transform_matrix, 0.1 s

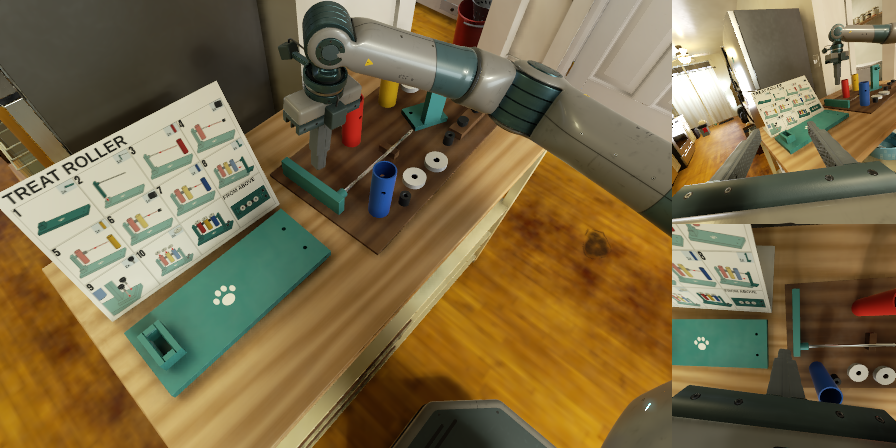R 738 -113 1040, 5 7 -100, -15 -99 -8, 0. L 445 432 1085, 87 -47 -12, -48 -87 -13, 86. Base. Camera 358 244 1623, 37 -40 -84, -73 -68 0
right matrix: 0.987 -0.152 0.054 0.738 -0.156 -0.985 0.072 -0.113 0.042 -0.080 -0.996 1.040; gripper: 0.000
left matrix: 0.042 -0.483 0.875 0.445 -0.171 -0.866 -0.469 0.432 0.984 -0.130 -0.119 1.085; gripper: 0.086
base: 0.000 0.000 0.000

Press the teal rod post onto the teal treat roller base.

right matrix: 0.987 -0.123 0.104 0.740 -0.129 -0.990 0.055 -0.117 0.096 -0.068 -0.993 1.027; gripper: 0.014
left matrix: 0.042 -0.482 0.875 0.445 -0.171 -0.866 -0.469 0.433 0.984 -0.130 -0.119 1.085
